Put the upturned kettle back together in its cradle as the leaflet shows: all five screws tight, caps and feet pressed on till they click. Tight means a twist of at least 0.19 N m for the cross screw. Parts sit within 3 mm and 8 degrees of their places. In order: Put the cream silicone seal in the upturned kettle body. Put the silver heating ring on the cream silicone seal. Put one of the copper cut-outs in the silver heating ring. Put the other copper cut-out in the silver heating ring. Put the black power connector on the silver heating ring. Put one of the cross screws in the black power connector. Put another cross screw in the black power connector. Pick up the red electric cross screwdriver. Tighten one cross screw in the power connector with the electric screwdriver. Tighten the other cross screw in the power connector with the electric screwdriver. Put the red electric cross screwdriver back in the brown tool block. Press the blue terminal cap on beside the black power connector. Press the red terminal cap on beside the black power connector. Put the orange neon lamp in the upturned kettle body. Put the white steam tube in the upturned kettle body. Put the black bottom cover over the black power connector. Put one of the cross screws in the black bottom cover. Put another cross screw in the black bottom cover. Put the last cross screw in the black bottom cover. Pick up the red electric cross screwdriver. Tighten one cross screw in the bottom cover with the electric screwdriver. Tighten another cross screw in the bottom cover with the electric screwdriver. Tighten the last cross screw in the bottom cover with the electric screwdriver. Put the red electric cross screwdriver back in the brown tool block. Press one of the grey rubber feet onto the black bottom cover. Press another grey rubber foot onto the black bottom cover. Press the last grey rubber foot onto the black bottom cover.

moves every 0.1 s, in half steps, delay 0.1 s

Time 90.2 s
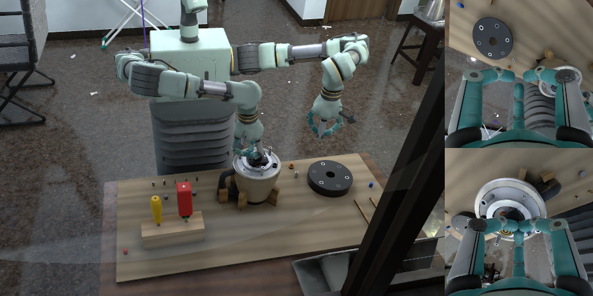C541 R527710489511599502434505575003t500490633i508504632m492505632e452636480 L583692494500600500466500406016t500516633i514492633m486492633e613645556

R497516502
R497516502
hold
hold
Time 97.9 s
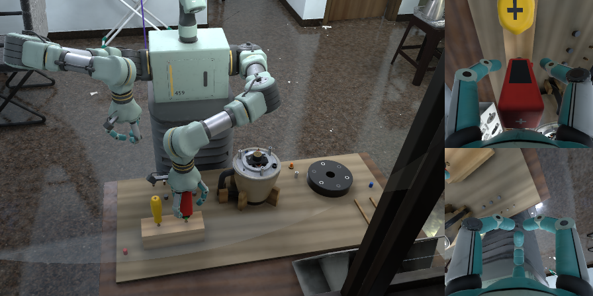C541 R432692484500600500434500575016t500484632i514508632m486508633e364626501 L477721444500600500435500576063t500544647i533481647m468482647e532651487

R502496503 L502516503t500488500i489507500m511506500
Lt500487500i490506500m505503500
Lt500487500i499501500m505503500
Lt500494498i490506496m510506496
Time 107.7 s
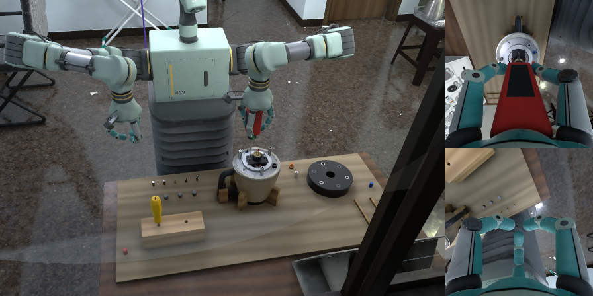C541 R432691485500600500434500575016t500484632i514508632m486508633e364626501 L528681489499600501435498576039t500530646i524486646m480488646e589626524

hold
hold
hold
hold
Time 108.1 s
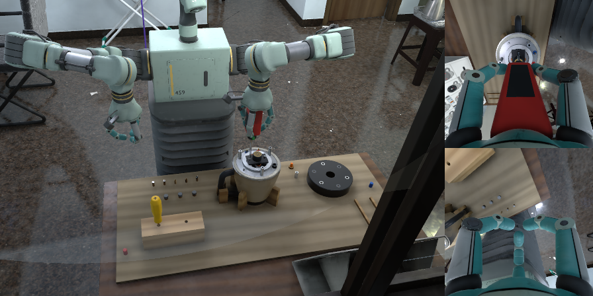C541 R432691485500600500434500575016t500484632i514508632m486508633e364626501 L528681489499600501435498576039t500530646i524486646m480488646e589626524

hold
hold
hold
hold
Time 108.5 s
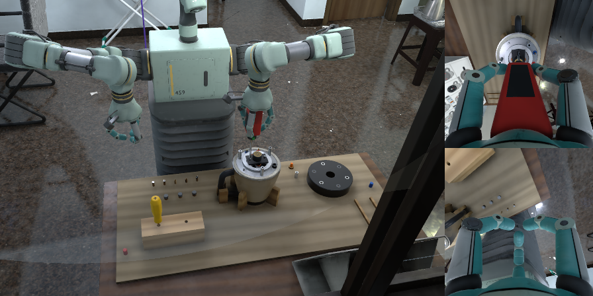C541 R432691485500600500434500575016t500484632i514508632m486508633e364626501 L528682489499600501435498576039t500530646i524486646m480488646e589626524

L499506503
Li462527470
hold
hold
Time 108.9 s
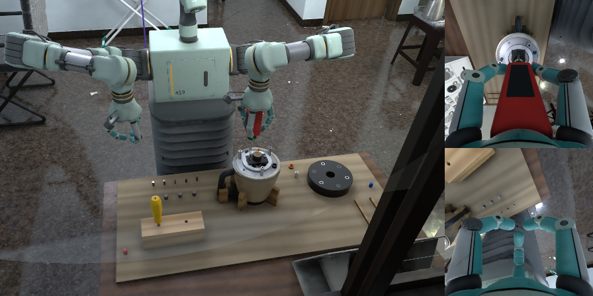C541 R432691485500600500434500575016t500484632i514508632m486508633e364626501 L528682489499600501434498575039t500530646i524485646m480488646e589627524

hold
Li461528469
hold
hold
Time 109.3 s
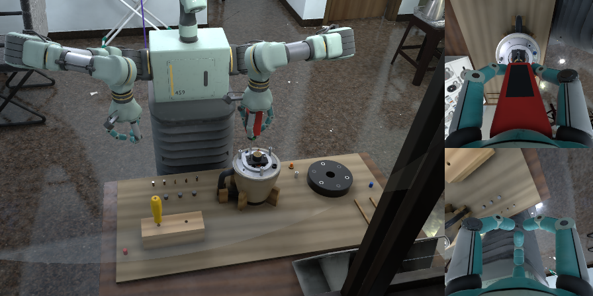C541 R432691484500600500434500575016t500484632i514508632m486508633e364626501 L528682489499600501434498575038t500529645i522483646m478490646e589627524

L500506504i462532467m540513474
Li465536466m541508474
hold
Li468537468m542506474
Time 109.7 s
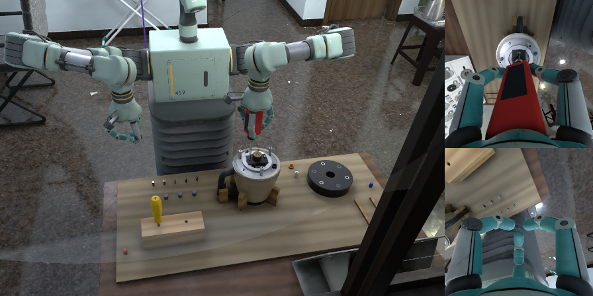C541 R432691485500600500434500575016t500484632i514508632m486508633e364626501 L528682489499600500434499575037t500528645i519480646m477493645e589627524

Li469537469m542505474
Li470538470
Lm542504474
hold
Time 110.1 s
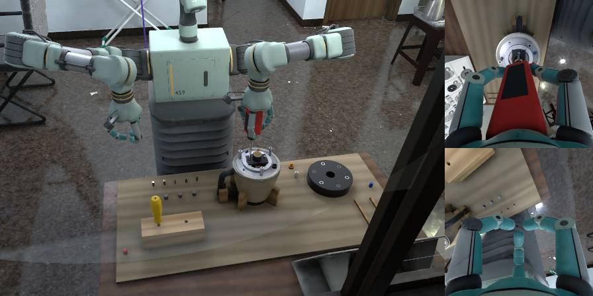C541 R432691485500600500434500575016t500484632i514508632m486508633e364626501 L528682489499600501434499575037t500528645i521481646m478492645e589627524

hold
Li469539469m542503475
hold
L499504503i470540469m543502475
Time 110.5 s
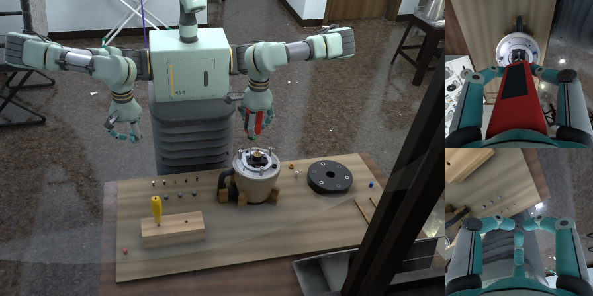C541 R432691484500600500434500575016t500484632i514508632m486508633e364626501 L528682489499600501433499574037t500528645i521481646m478492645e589627524

hold
Li470541469m543500475
L499506503
Li471542468m543499475
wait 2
L499502503501492502500
L499498503501480502500i471543467
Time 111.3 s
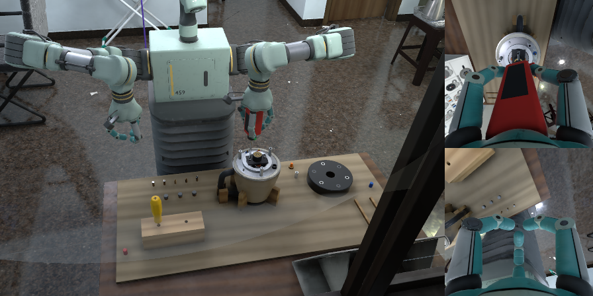C541 R432691485500600500434500575016t500484632i514508632m486508633e364626501 L528682489499600501433499574037t500528645i521481646m478492645e589627524

L499498503501468502500
L498498504501464502500
L498498504501460502500
L498498504499462503500
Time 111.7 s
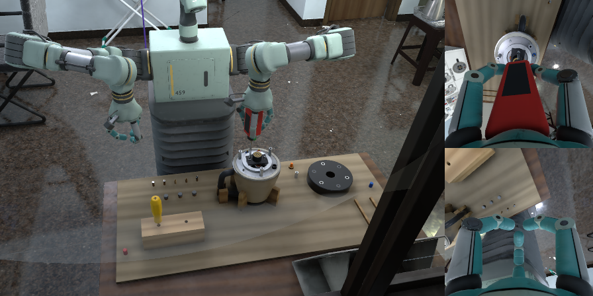C541 R433691484500600500434500575016t500484632i514508632m486508633e364626501 L528682489499600501421498561037t500528645i527485646m483489645e589627524

L498498504499472503500i464537467m536504477
L497496502
L498492501498496501500t500471485i459533468m531506479
L497488499
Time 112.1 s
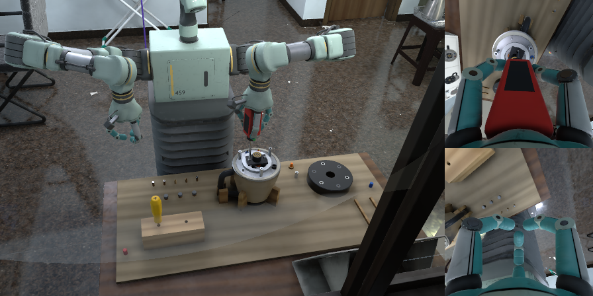C541 R433691485500600500434500575016t500484632i514508632m486508633e364626501 L528682489498600501412498547037t500528645i532489646m488486644e589627524

Li458531468m529508480
hold
hold
L498490504i457530468m527509481
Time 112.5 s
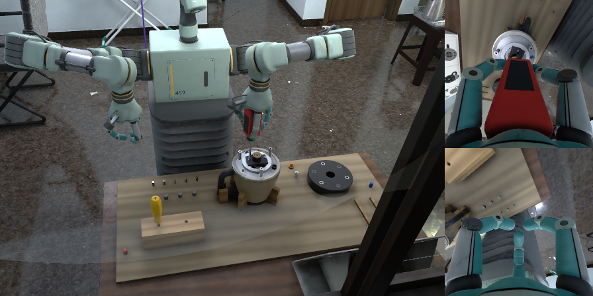C541 R432691484500600500434500575016t500484632i514508632m486508633e364626501 L528681489499600501412498547037t500528645i532489647m489486644e589627524

hold
Lt501471485i456529468m527510482
L498490504498500501500
L499494503498492501500t501471485i455528467m526510482
L499496503499484503500
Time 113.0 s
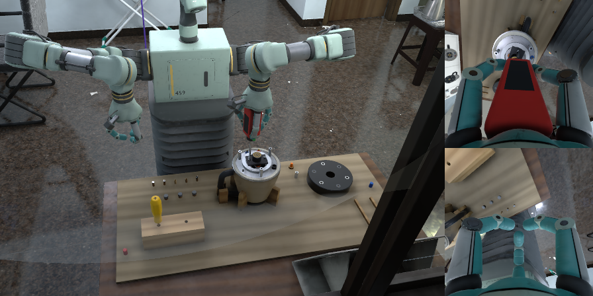C541 R433691484500600500434500575016t500484632i514508632m486508633e364626501 L528681489499600501412498547037t500528645i532488647m488486644e589627524

L499498503499476503500t501471485i455527468m525511483
L499498503499474503500
L499500503498480501500t501472485i455526468m524512483
Lt501472485i454526467
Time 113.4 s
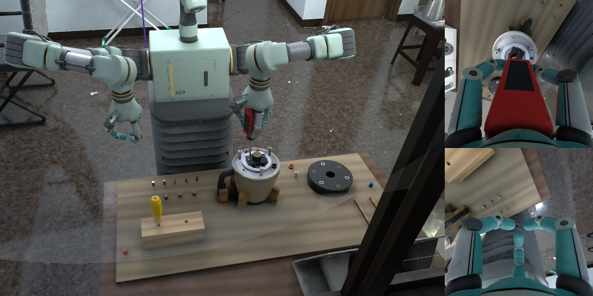C541 R432691485500600500434500575016t500484632i514508632m486508633e364626501 L528681489498600501407498537037t500528645i532488647m488486644e589627524

L498496501t501472485m524512483
L498494501t501472485i454526467
L498492501t502472485m524513483
Lt502472485i453526465
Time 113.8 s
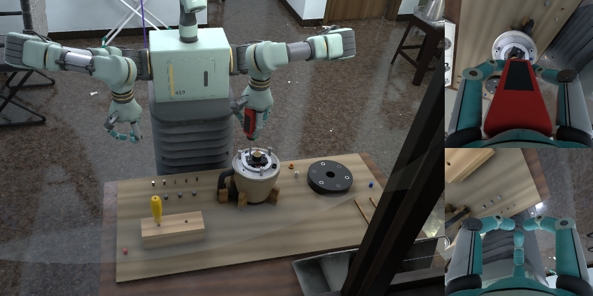C541 R432691484500600500434500575016t500484632i514508632m486508633e364626501 L528681489498600501406498534037t500528645i531487647m488486644e589627524

L499494503t502472485i453525465
Lt502472485m524513483
Lt502472485i453525465
Lt502472486i452525465m524514483
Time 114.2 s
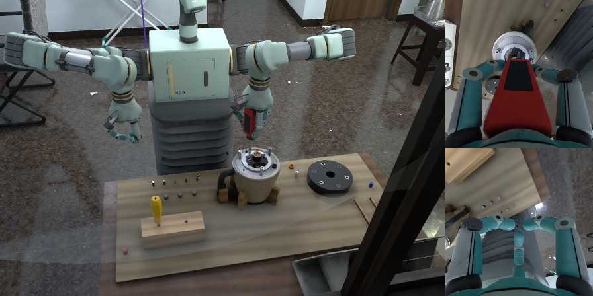C541 R432691484500600500434500575016t500484632i514508632m486508633e364626501 L528681489498600500406498534037t500528645i531487647m487487645e590627524

L499492503t502472486
L499478503t502472486i452525464
L504460502t502472486
L523444507t502472486
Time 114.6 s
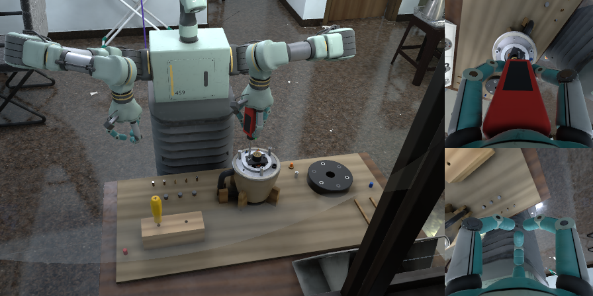C541 R432691484500600500434500575016t500484632i514508632m486508633e364626501 L528679489498600500406498534037t500528645i530486647m486487645e589626525

L547440511t502472485i452525463m525514482
L565462513t502472486
L572494513t502472486
L559518510t502472486i453526462m526514482
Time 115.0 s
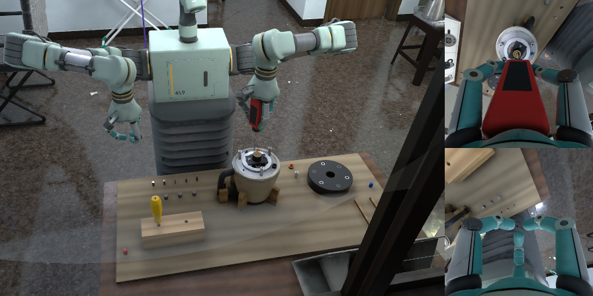C541 R432691485500600500434500575016t500484632i514508632m486508633e364626501 L534672490498600500406498534036t500528645i529486647m485488645e593624532

L538528507t502472486i453526462
L518520505t502472486
Lt502472486
Lt502472486
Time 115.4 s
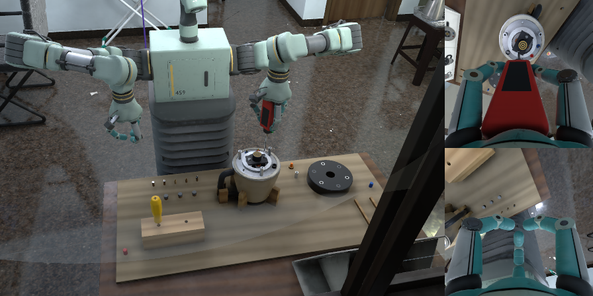C541 R433691484500600500434500575016t500484632i514508632m486508633e364626501 L541676491497600500406497534036t500528645i528485647m485488645e597628534

Lt502472486
L499496503t502472486
Lt502473486
Lt502473486
Lt502473486i453526461
Lt502473486
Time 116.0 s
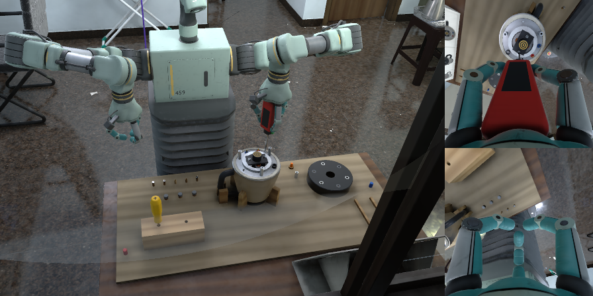C541 R433691484500600500434500575016t500484632i514508632m486508633e364626501 L541677491498600500406498534036t500528645i528485647m485488645e597628534

Lt502473486
Lt502473486
Lt502473486
Lt502473486
Lt502473486
Lt502473486
Lt502473487
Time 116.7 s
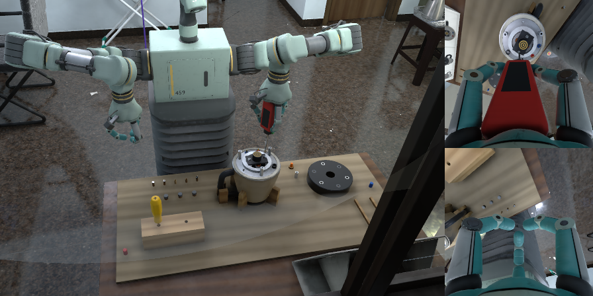C541 R432691484500600500434500575016t500484632i514508632m486508633e364626501 L541677491498600500406498534036t500528645i527485647m484488645e597628534

Lt502473487
Lt502473487
Lt502473487
Lt502473486
Lt502473486
L499498503t502473486
L500510504t502473486i453527460
L502522506t502473486
L502526506t502473487i453526461
L500520504t502473486
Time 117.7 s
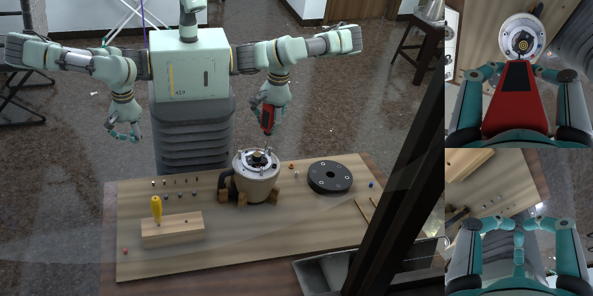C541 R432691484500600500434500575016t500484632i514508632m486508633e364626501 L541680491498600500406498534036t500528645i527485647m484488645e598629534

L501512502t502473486
L499508503t502473487
Lt502473487i453527460m528513482
Lt502473487i454527461
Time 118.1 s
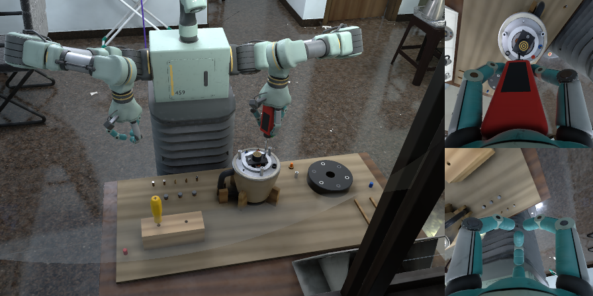C541 R432691485500600500434500575016t500484632i514508632m486508633e364626501 L541681491498600500406498534036t500528645i527484646m484488645e598630534

Lt502473487
L501506502t502473487
Lt502473487
Lt502473487
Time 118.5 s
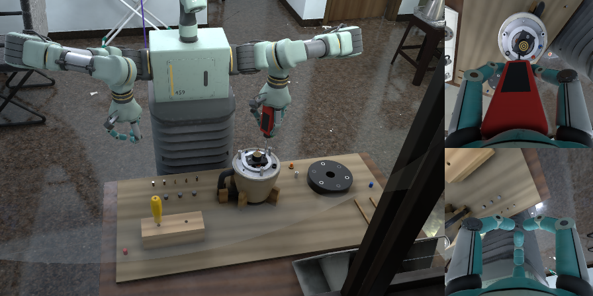C541 R432691485500600500434500575016t500484632i514508632m486508633e364626501 L541681491498600500406498534036t500528645i527484646m484488645e598630534

Lt502473487
Lt502473487
Lt502473487m528512483
Lt502473487
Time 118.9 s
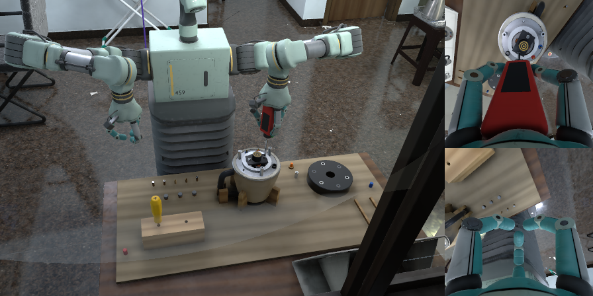C541 R432691485500600500434500575016t500484632i514508632m486508633e364626501 L541681491498600500406498534036t500528645i527484646m484488645e598630534

Lt502473487
Lt502473487
Lt502473487
L500506504t502473487
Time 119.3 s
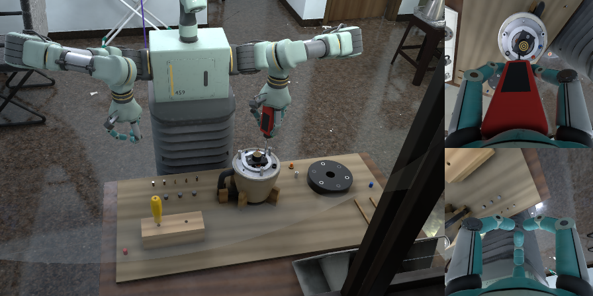C541 R432691485500600500434500575016t500484632i514508632m486508633e364626501 L541681491498600500406498534036t500528645i527484646m484488645e598630534

Lt502473487
Lt502473487
Lt502474487
Lt502474487
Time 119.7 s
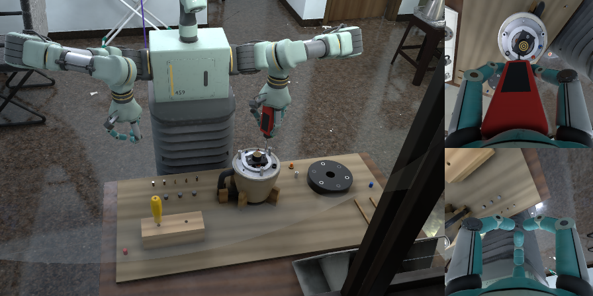C541 R432691485500600500434500575016t500484632i514508632m486508633e364626501 L541681491498600500406498534036t500528645i527484646m484488645e598630534

Lt502474487
Lt502474487
Lt502474487
L501506502t502474487m528511483
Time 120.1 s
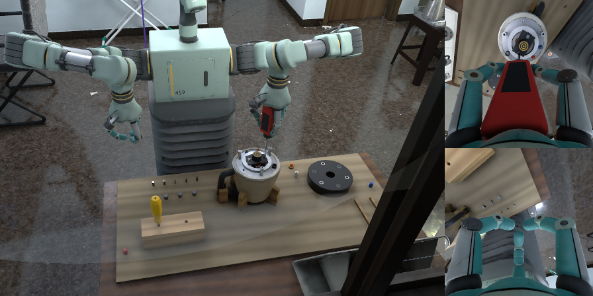C541 R432691485500600500434500575016t500484632i514508632m486508633e364626501 L541681491498600500406498534036t500528645i527485646m484488645e598630534

Lt502474487
Lt502474487
Lt502474487i454527460
L499506503t502474487
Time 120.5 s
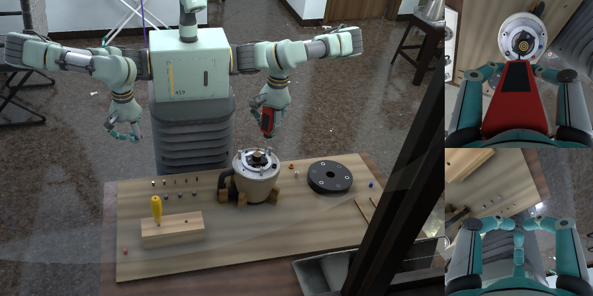C541 R432691485500600500434500575016t500484632i514508632m486508633e364626501 L541681491498600500406498534036t500528645i527485646m484488645e598630534

Lt502474487i454527461
Lt502474487i455527461
Lt502474487
Lt502474487
